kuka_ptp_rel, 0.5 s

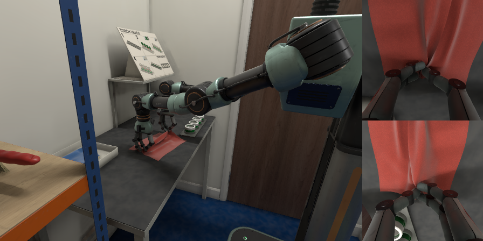R joints 49 -14 45 -10 -94 10, 640 -101 800, 1 0 -100, 100 0 1, 0, tips 0 -13 143, 12 -2 143, -12 -4 144. L joints 55 -14 27 -8 -83 12, 649 91 767, 0 0 -100, -100 0 0, 0, tips 0 7 142, 12 -3 145, -12 -15 143. Torso joints 673. Base. Camera 131 757 1216, 42 -84 -34, -89 -45 3

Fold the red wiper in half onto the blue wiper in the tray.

R: PTP_REL {A1 0.16, A2 0.03, A3 -0.33, A4 0.06, A5 0.14, A6 0.03}
L: PTP_REL {A1 0.06, A2 -0.02, A3 0.23, A4 0.01, A5 -0.32, A6 -0.01}
L: SET_thumb({thumb_x 0.0, thumb_y -3.8, thumb_z -0.4})
L: SET_index({index_x 0.0, index_y 5.0, index_z -1.0})
L: SET_middle({middle_x 0.0, middle_y 2.0, middle_z 0.2})
